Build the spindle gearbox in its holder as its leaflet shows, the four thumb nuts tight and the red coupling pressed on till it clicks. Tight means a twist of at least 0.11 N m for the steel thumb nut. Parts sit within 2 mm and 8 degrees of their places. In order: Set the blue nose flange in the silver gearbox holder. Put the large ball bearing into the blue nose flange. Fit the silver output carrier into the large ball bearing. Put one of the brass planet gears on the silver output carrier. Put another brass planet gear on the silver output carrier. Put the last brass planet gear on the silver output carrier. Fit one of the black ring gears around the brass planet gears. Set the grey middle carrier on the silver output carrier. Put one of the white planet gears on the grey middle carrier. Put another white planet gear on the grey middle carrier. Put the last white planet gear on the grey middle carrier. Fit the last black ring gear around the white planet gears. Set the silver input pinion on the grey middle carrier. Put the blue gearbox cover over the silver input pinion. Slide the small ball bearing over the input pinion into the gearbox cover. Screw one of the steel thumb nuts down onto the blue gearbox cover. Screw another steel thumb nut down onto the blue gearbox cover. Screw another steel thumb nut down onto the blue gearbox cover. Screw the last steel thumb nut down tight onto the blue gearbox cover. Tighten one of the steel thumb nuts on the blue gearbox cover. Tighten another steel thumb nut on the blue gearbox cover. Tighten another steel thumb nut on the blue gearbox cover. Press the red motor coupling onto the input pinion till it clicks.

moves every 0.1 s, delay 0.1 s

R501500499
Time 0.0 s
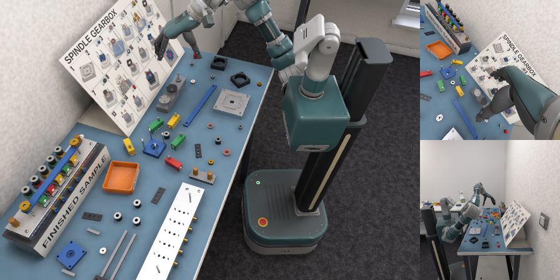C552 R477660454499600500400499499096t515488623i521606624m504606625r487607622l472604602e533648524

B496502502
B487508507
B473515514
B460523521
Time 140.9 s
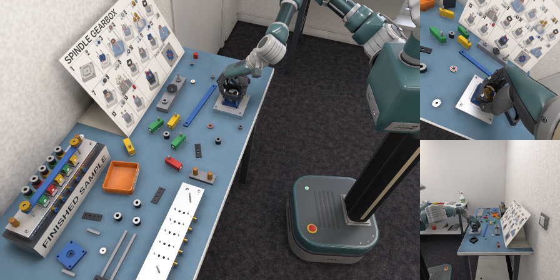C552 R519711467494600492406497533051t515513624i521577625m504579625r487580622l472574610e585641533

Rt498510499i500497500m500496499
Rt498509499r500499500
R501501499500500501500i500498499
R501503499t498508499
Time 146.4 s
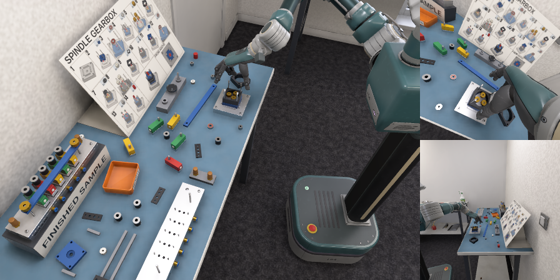C552 R519699467492599489406496532096t515491624i523604625m506602626r489544589l478543595e589636535

Rl499501476
Rl500501494
R500499499t500502501i500499500m500497500r500501496l501500497
R494495501t500508501i500494500m500492500
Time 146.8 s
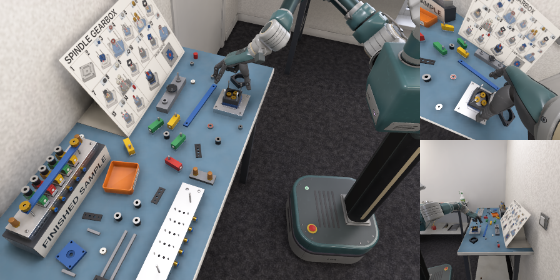C552 R519699467492599489406496532096t515488623i524602625m506606625r490539569l478539562e589636535

R486492503501501499500t500512501i500491500m500488500
R474492506501502499500t500513501m500488500
R464495508502503499500i500492499m500488500
R453497512503504498500i500491500m500488500
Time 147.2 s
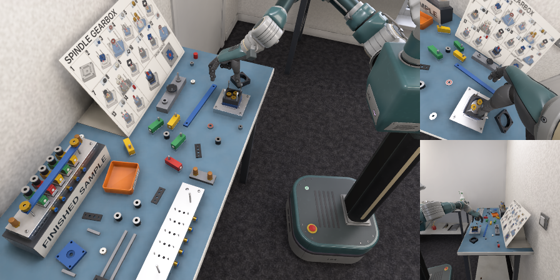C552 R512696469493599491406497534075t515502627i523592626m506592625r490540566l479539560e587636533

R446498514503504498500t500503498i500490500m500494500
R441499515503505498500t500508499i500496500m500495500e475507471
R440500516504505499500t500509500i500497500m500497500e473509466
R442503515504505499500t500504500i500497499m500495499r500500499l500500499e472514463
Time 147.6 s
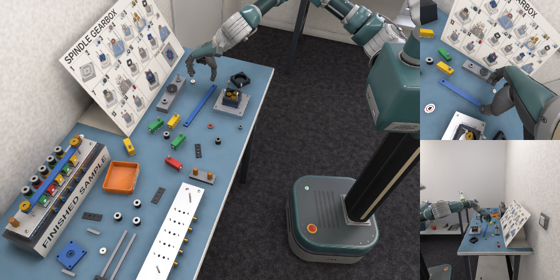C552 R490696475497600495408499540058t515509624i523582626m506583625r490540566l479539560e579638525

R447507514503504499500i500498500m500498500l500500499e473520463
R455513511502504499500t500503500i500499500m500498500
R465517509502503500500t500512499i500495500m500495499r500500498l500500499
R477521506502502500500t499501500i501500500m500501500r500500501l500500501
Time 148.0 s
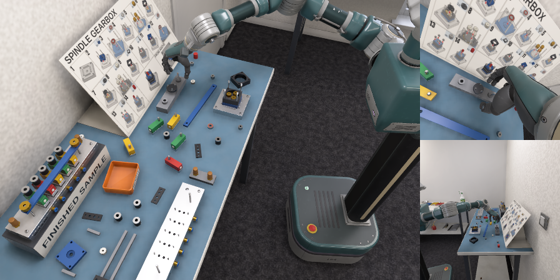C552 R470700480500600498411501545051t516513624i523580625m506579625r490540565l479539559e569645510

R486520504
R494517501i500503500
R498511499t500498500
R501506499
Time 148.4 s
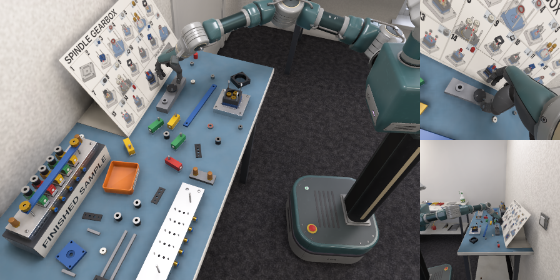C552 R465708482500600500411500546052t515514624i524580625m506580625r490540566l479539560e565652503

R501502499
hold
hold
hold
hold
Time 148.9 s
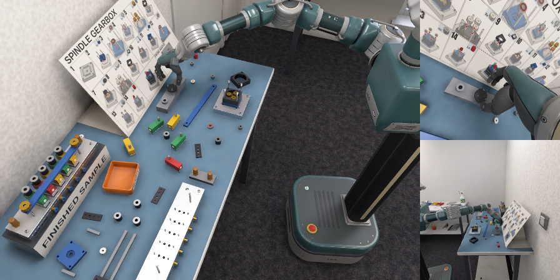C552 R464709482500600500411500546052t515513624i524580625m506580625r490540566l479539560e565653503

hold
R503507498
R504514498
R504518498
R502515499
R502512498
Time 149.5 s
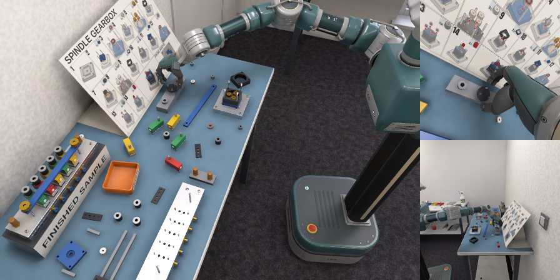C552 R465714482500600500411500546052t515513624i524580625m506580625r490540566l479539560e564654504

R502509499
hold
hold
R501499499
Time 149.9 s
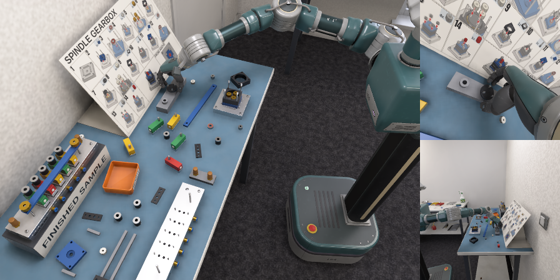C552 R465718482500600500411500546052t515513624i524580625m506580625r490540566l479539560e564656504

Rt500506500i500494500m500495500
Rt500512500i500489500m500489500
Rt500512500i500488500m500488500
Rt500504500i500498500m500498500r500500499l500500499
Rt501507498i500498499m500499499r500500497l500500498
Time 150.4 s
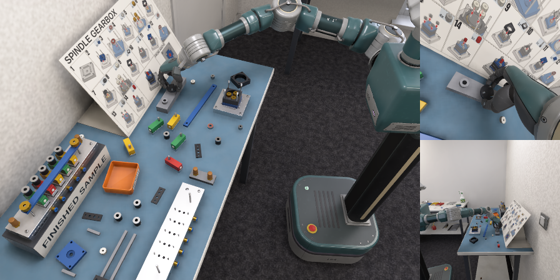C552 R465718482500600500411500546036t515521625i524572626m506572626r490540566l479539560e564656504

Rt501511497i499497498m500498498l501500497
Ri499495499m500496499r500500497
Rt501510498i499493499m500494499r500500497l501501497
Rr500500497
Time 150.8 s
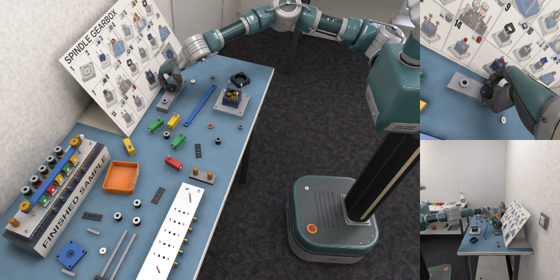C552 R465718482500600500411500546035t515523624i524573625m506573625r490540563l479539557e564656504

Rr500500497l500500498
Rr500500497l500500498
R501498499
R501493499r500501497l500501498
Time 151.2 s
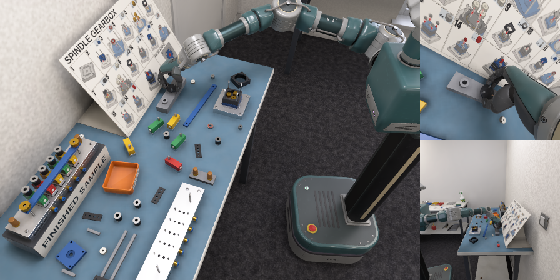C552 R465718482500600500411500546034t515523624i524572625m506572625r491540560l479540554e564656504

R502487499
R503480498
R507477498r499501499l500501499
R517476495
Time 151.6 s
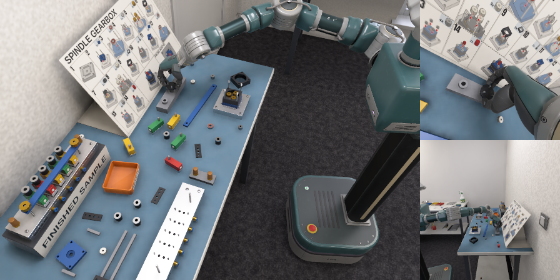C552 R465714482500600500411500546034t515523624i524572625m506572625r491541557l479541552e565654505

R530478492
R544480489500500499500r500502499l500500499
R554483486
R561485484e522474526
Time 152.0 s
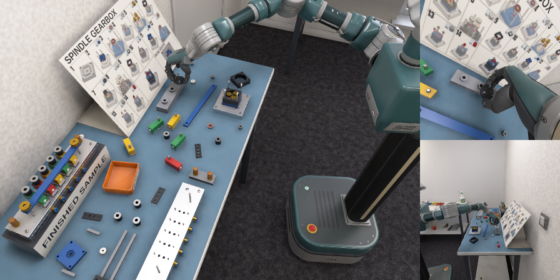C552 R475705479499600500411500546034t515523624i524572625m506572625r490542556l478542551e570646512

R562486483
R560486484
R556487485
R550489486
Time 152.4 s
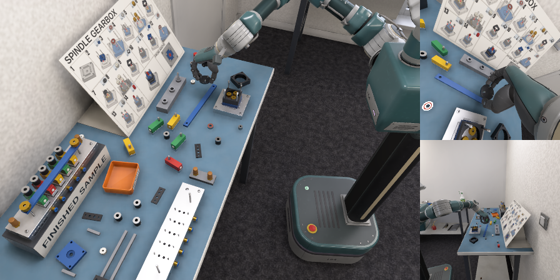C552 R499699473499600500411499546034t515523624i524572625m506572625r490543556l478542551e579636522

R543493487
R535499490
R527504492
R516507495501500499500
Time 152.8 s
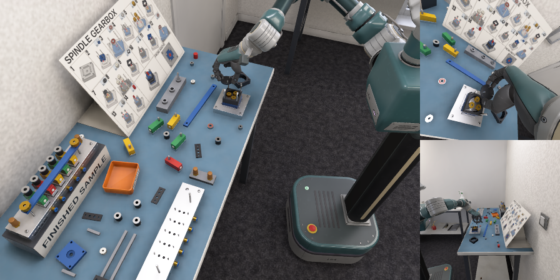C552 R516696468499600500411499546034t515523624i524572625m506572625r490543556l478542551e584632527

R508508497
R503506498
R502503499
hold
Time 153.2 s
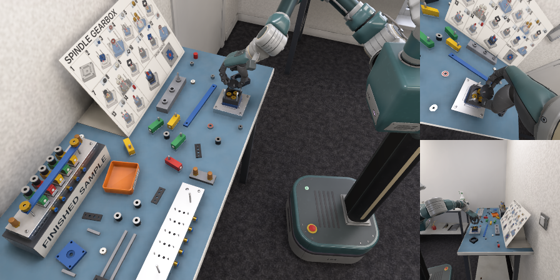C552 R520699467500600500411500546034t515523624i524572625m506572625r490543556l478542551e584632527

hold
hold
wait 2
R501505499500499500500
R501511499500497500500e499503501
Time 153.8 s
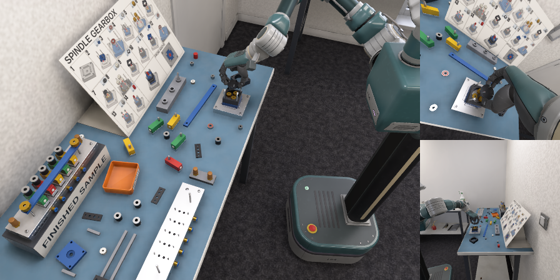C552 R520700467500600500411500546034t515523624i524572625m506572625r490543556l478542551e584633527

R502516499
R501515499t500510498m500494498
R502513499
R501509499
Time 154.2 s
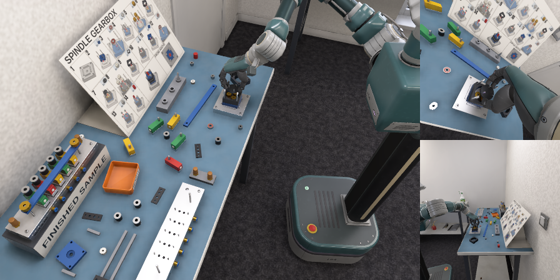C552 R520706468500600500410500543034t515523624i524572625m506572625r490543556l478542551e583634527

hold
R501501499
hold
R501500499
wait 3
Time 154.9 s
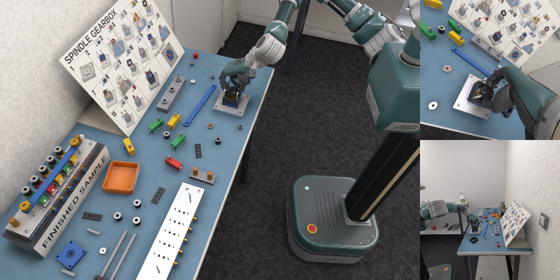C552 R520708468500600500410500543034t515523624i524572625m506571625r490543556l478542551e583635527

R501501498500499500500
R501503498
R501505499
R501505499
R501505499
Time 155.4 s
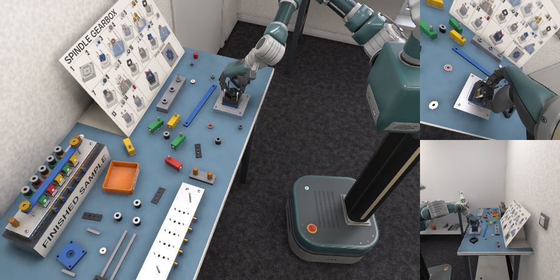C552 R520709467500600500409500542034t515523624i524572625m506571625r490543556l478542551e582636527

R501504499
R501503499
hold
hold
hold
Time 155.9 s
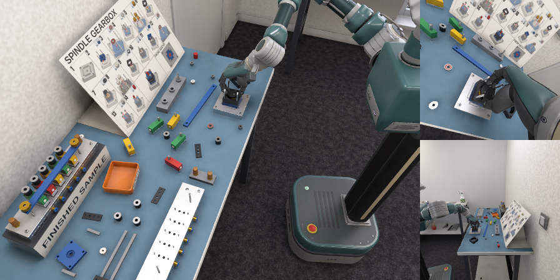C552 R520710467500600500409500542034t515522624i524571625m506571625r490543556l478542551e582637527

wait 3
R501500499
Rt500508499i500496500m500496499
Rt500503500i500499500m500499500
Rt500499500i500501500m500501500
R501500499i500502500
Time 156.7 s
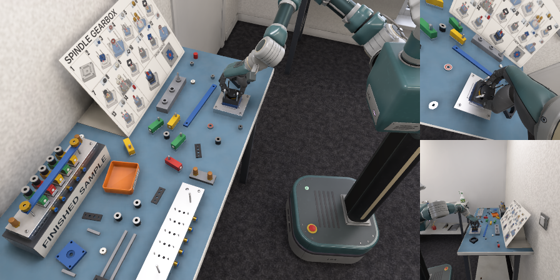C552 R520710467500600500409500543036t514521624i524571625m506572625r490543556l478542551e582637527

Rt500499500i500503500m500502500
Rt500498500i500504500m500503500
Rt500496500i500506500m500505500
Ri500505500
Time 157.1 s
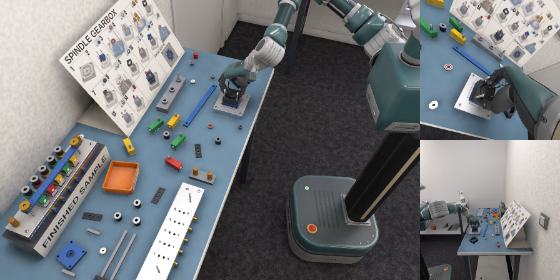C552 R520710467500600500409500542040t514519624i524574625m506574625r490543556l478542551e582637527

hold
Ri500499500m500502500
Ri500499500
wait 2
R501491499
R501482499
